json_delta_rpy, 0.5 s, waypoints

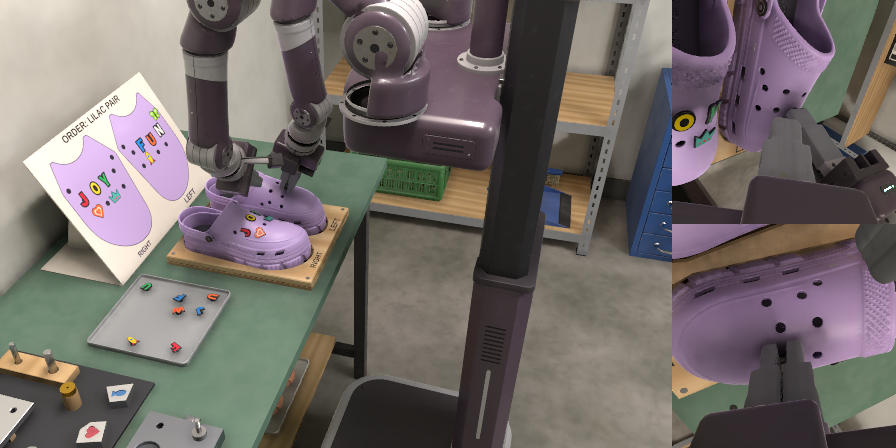R 326 -53 115, 33 -18 -93, 94 3 33, 6. L 362 35 168, 1 -71 -71, 3 -71 71, 0. Base. Camera -174 1099 903, 26 -77 -58, -95 -31 -1

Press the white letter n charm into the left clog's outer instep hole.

{"right": {"position": {"x": 9.6, "y": -5.0, "z": -0.6}, "rotation": {"roll": -0.3, "pitch": -3.4, "yaw": -1.3}, "grip": 0.09}, "left": {"position": {"x": 0.5, "y": -0.2, "z": -0.1}, "rotation": {"roll": 0.0, "pitch": -0.1, "yaw": 0.1}}, "base": {"forward": 0.0, "left": 0.1, "turn_left": 0.0}}
